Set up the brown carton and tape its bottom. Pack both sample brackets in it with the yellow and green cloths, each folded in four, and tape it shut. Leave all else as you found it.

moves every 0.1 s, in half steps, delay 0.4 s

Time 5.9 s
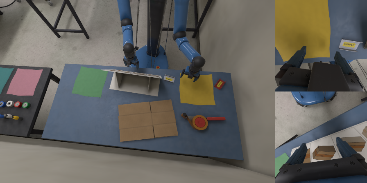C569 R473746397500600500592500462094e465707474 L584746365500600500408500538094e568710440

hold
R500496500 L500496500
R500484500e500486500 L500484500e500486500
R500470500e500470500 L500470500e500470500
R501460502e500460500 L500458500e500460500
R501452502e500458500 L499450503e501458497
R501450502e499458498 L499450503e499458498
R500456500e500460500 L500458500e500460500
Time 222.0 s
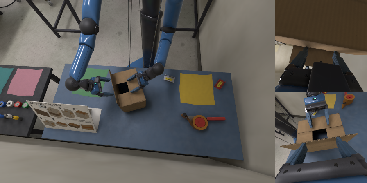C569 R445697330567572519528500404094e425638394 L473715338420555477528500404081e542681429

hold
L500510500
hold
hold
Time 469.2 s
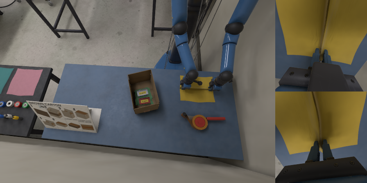C569 R579766353499600500491500400015e558674422 L633766348500600500509500600015e647679422

R500504500500500500493
hold
R500506500 L500508500
hold
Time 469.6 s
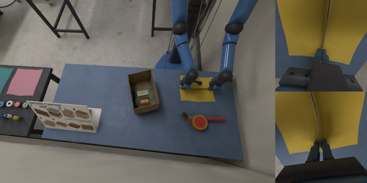C569 R579766353500600501491501400013e558674422 L633766348500600499509501600005e647679422

hold
L500506500
hold
hold
L500508500
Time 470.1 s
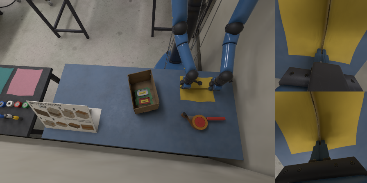C569 R579766353500600501491501400004e558674422 L633766348499600499509501600005e647679422

R500504500
hold
hold
R500506500 L500506500
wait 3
L500508500
hold
hold
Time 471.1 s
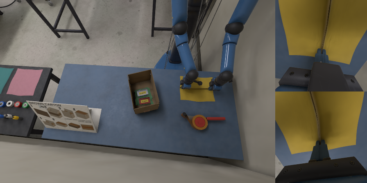C569 R579766353500600501491501400004e558674422 L633766348499600499509501600003e647679422

L500506500
hold
hold
R500504500 L500508500
hold
hold
R500506500 L500506500
hold
hold
L500508500
hold
hold
L500506500
hold
hold
L500508500
R500504500
hold
R500506500 L500506500
hold
hold
L500508500
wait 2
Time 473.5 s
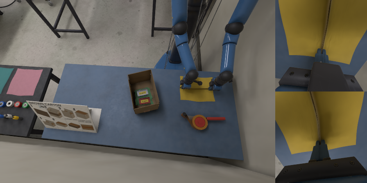C569 R579766353500600501491501400004e558674422 L633766348499600500509501600003e647679422

L500506500
hold
hold
L500508500
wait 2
R500500500 L500504500
R500496500 L500498500502500499500
R499486498499500498500 L500490500
R500478500 L500478500
R498470501 L501470502
R500464500498500501500 L500464500
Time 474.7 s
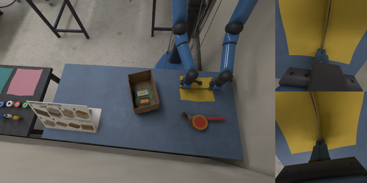C569 R579766353500600501491501400004e558674422 L633766348499600499509501600003e647679422

R500462496 L499462494
R498462492497500499500 L500460491497500499500
R497458486496500500500 L500456487496500500500
R498454483 L501456484496500500500
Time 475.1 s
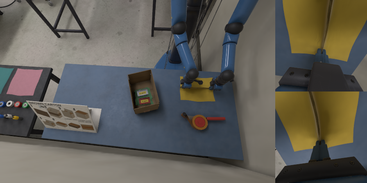C569 R579761353500600500491500400004e557676425 L633762348500600500509500600003e647680423

R498454483496500500500 L501456479496500500500
R496456479494500501500 L500456478496500500500
R496458475494500501500 L499458476496500500500
R496460470494500501500 L500462473496500500500
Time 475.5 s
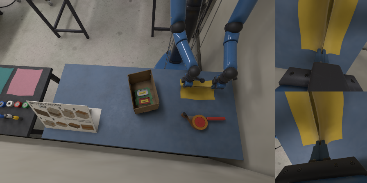C569 R578752351500600498491498400004e556677428 L633753346500600498509502600003e647680425

R498468470496500500500 L500466469493500499500
R498474470496500500500 L500472469493500499500
R498480474495500503500 L500480473496500500500
R497486477495500503500 L500486478496500500500
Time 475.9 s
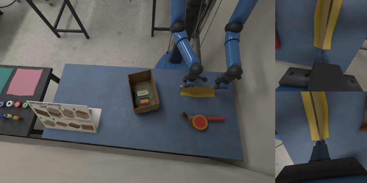C569 R578742346500600494491494401004e556676427 L632743342499600495509505599003e647680423

R497492486 L499492485
R497496490497500499500 L499496489497500499500
R499498494
hold
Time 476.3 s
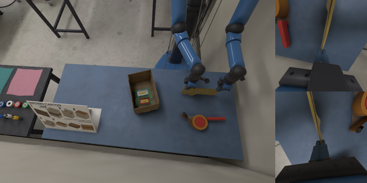C569 R577736340499599490491490401004e556675423 L632736335499600490509510599003e647678419

hold
hold
hold
hold
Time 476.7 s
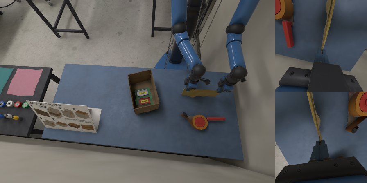C569 R577735337500599488492488401004e557674422 L632735332499599489509512599003e646677418

hold
hold
hold
hold
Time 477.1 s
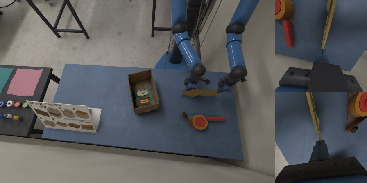C569 R577735337500599488491488401004e557674422 L632735332499599488509512599003e646677418

hold
hold
hold
R499502503 L501502502
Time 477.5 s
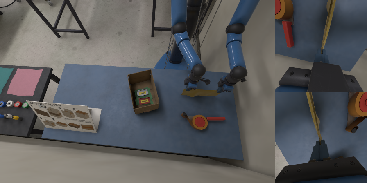C569 R577735337500599488491488401004e557674422 L632735332499599488509512599003e646677418

R500506504 L502506504498500501500
R500512509496500502500 L504510507496498500500
R500518513495500503500 L503514510494498501500
R500522518494500501500 L502522517493500499500
R500526522494500501500 L503526523491500500500
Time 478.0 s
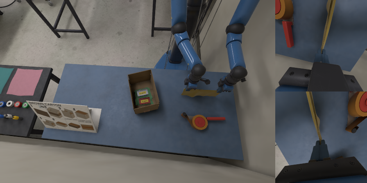C569 R577735337500599488491488401004e557674422 L632736332499599488509512599003e646677418

R499528525492500502500 L502528526491500500500
R500528527492500502500 L502528526491500500500
R501530529492500502500 L503530528491500500500
R499530530491500500500 L504530530493500499500
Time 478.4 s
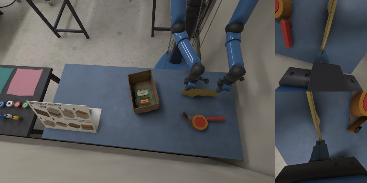C569 R577738339499599485492485401004e556676426 L632738334498599485508515599003e647679422

R499530530491500500500 L504530530493500499500
R500530531492500502500 L503530532491500500500
R500528531492500502500 L503530532491500500500
R500528531491500500500 L502528530491500500500
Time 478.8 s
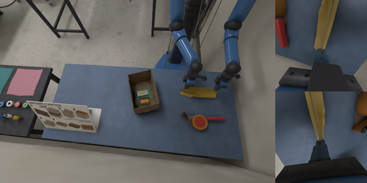C569 R578745345498598480492480402004e555679434 L632745339498598479508521597003e649682431

R501528533491500500500 L504528530491500500500
R500528531492500502500 L504528531491500500500
R499526530494500501500 L502526530493500499500
R499524530494500501500 L503524528494500501500
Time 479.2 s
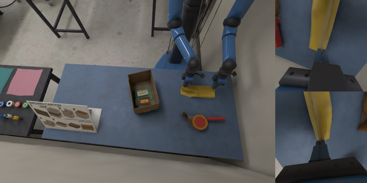C569 R578751351497596474492474404004e553682442 L633751346498596473508527596003e650684441

R500520527494500501500 L502520526494500501500
R501518524496500500500 L504518525
R500518522 L504516522497500499500
R500514518498500501500 L503514519497500499500
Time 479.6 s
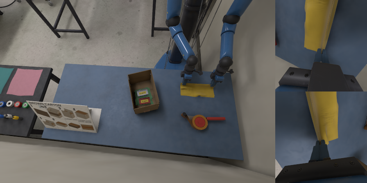C569 R579758359497594467492467406004e551684450 L633758353497594467508533594003e652685449

R497510513496500502500 L502512513497500499500
R497508508 L502508508
R498504505
L501500502
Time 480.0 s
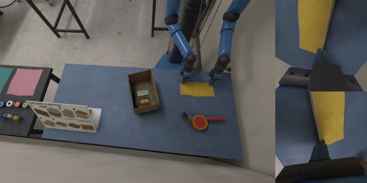C569 R579762364497593464492464407004e549684455 L634762359496593464508536593003e653685455

hold
hold
hold
hold
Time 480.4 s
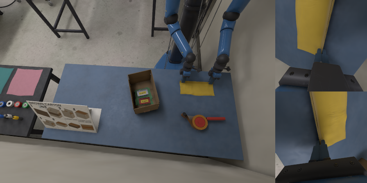C569 R579764366497593463493463408004e549685457 L634764361496593463508538592003e653685456

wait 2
R500498500500500500504 L503500501500500500510
R500498500500500500516 L503498501499500498517
R498496501 L501496502
R499494503503500501524 L500494504502498499520
R502492508504500500500 L501492511504498500500
R502492513504502500529 L502492513504500500506
R501488515506500499500 L501490515506500499500
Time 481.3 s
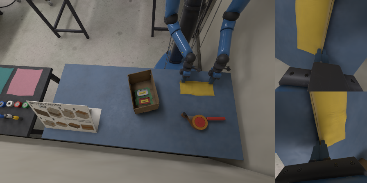C569 R579764366497593463493463408004e549685457 L634764361497593462508538592007e654685457

R502482517511500499517 L502484517511500499506
R500478513513500500500 L501478515513500500500
R500472509513500500509 L500470509513500500509
R501464502513500500500 L501464502513500500500
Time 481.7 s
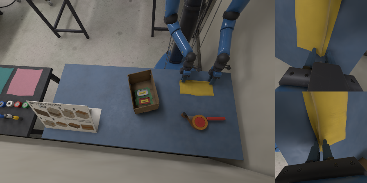C569 R579763368497594465492465407022e548685457 L635763363497593465508535593033e654685458

R500458496513500500509 L500458496515500499508
R498456492513500498500 L501456493515500499500
R498458492513500498503 L500456491511500499504
R499468494511500499500 L499468494509500500500
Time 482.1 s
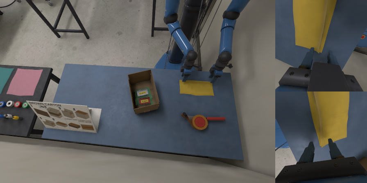C569 R580757371498596474492474404048e548685457 L635758366498596473508527596048e654685458

R500478496507500501500 L500478496506500499500
R500490500
R500496500 L500496500
hold
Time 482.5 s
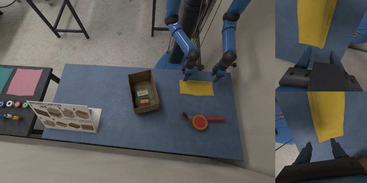C569 R579748369499599483492483402060e550684453 L635748364499598483508517598060e653685452

hold
L502498499501496502500
R501500497500498500500 L504496500501492502500
R501498497500494500500 L506492499499486503500
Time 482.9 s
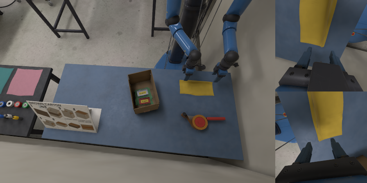C569 R579745369499599486492486401060e550684451 L635745364499599486508514599060e652685450

R501498497500490500500 L509490500499478503497
R502498499502488499500 L512486501499472503500
R504498498502488499500 L513484503498468505500
R503498496501488502500 L513484503498466505500
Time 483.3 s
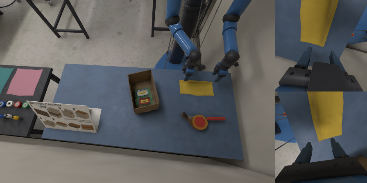C569 R579745368499599486493486401060e550684451 L636745364499599486503514599060e652685450

R503498496501488502500 L513484500498466505500
R503498496502488499500 L513484500498468505500
R501500497502488499500 L514484502500468504497
R501498497502488499500 L514484502500466504500
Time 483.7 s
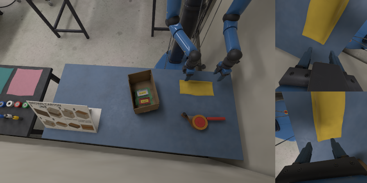C569 R580745368500599487502487401060e551684450 L638741364499599484481515597057e652685452

R503498496500488500500 L513482500498466505500
R504498496500486500500 L514484502498468505500
R504498496503486501500 L513484503498468505497
R504498496503486501500 L513484503498468505500
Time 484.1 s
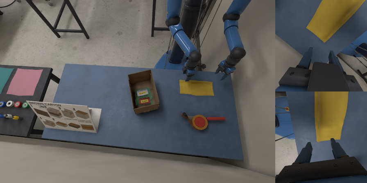C569 R580745367501599489511489401060e551683449 L641738364499599483456514589054e653685453

R506500495500484500503 L514484502498468505500
R508500494500484500500 L513484503500466504500
R508498494501482502500 L513484503500466504500
R508498494503482501500 L513484503498468505500
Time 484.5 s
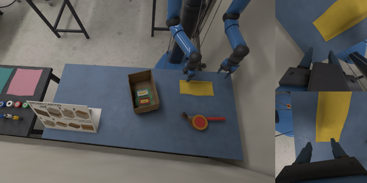C569 R581744366502599490520489403060e552683447 L644735364499598482437513576051e653685454

R508500494503482501504 L513486504498468505496
R508500494501482502500 L513486504498468505500
R510498493500482500500 L513486504498468505495
R510500493502482499500 L513484503498466505500
